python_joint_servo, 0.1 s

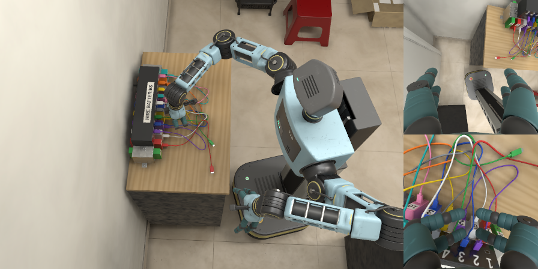R joints 56 56 -62 102 70 -91 -56, 480 -265 915, 5 1 -100, -13 99 0, 14, tips 19 -15 109, 19 15 109, -19 15 110, -19 -15 109. L joints 24 140 0 139 -35 53 -71, 344 228 1154, 29 -21 -93, -21 -97 15, 112, tips 19 66 131, 19 -66 131, -19 -66 131, -19 66 131. Torso joints 728. Base. Camera 522 477 2435, -8 -39 -92, -97 22 -1
right.servo_j([0.976, 0.971, -1.079, 1.786, 1.227, -1.582, -0.981])
right.gripper.move(0.014)
right.move_thumb(0.019, -0.015, 0.109)
right.move_index(0.019, 0.015, 0.109)
right.move_middle(-0.019, 0.015, 0.110)
right.move_ring(-0.019, -0.015, 0.109)
left.servo_j([0.412, 2.444, 0.007, 2.434, -0.614, 0.930, -1.242])
left.gripper.move(0.112)
left.move_thumb(0.019, 0.066, 0.131)
left.move_index(0.019, -0.066, 0.131)
left.move_middle(-0.019, -0.066, 0.131)
left.move_ring(-0.019, 0.066, 0.131)
torso.move(0.728)
base.move(0.000, 0.000, 0.000)

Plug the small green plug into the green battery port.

right.servo_j([0.965, 0.992, -1.111, 1.895, 1.244, -1.584, -1.286])
right.move_thumb(0.019, -0.016, 0.110)
